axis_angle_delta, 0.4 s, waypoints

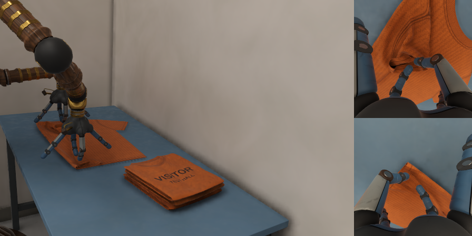R 456 -229 851, 0 0 -100, 1 100 0, 34, tips 0 -27 179, 146 0 158, 0 27 179, -145 0 158. L 519 239 860, -1 0 -100, -2 100 0, 10, tips 0 17 176, 141 0 162, 0 -13 174, -145 0 159. Base. Camera 21 -1631 1489, 53 79 -30, 84 -54 7

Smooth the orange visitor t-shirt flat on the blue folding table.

right position: 0.0 0.4 -2.0; rotation: 0.45 -0.58 0.68 0.7; gripper: 3.4; thumb: 0.0 0.0 0.0; index: 0.1 0.0 0.0; middle: 0.0 0.0 0.0; ring: 0.0 0.0 0.0
left position: -0.1 -0.2 -2.6; rotation: 0.09 -0.99 0.07 0.2; gripper: 2.1; thumb: 0.0 0.4 0.3; index: 0.6 0.0 -0.5; middle: 0.0 -0.7 0.5; ring: -0.1 0.0 -0.1
base: 0.0 0.0 0.0
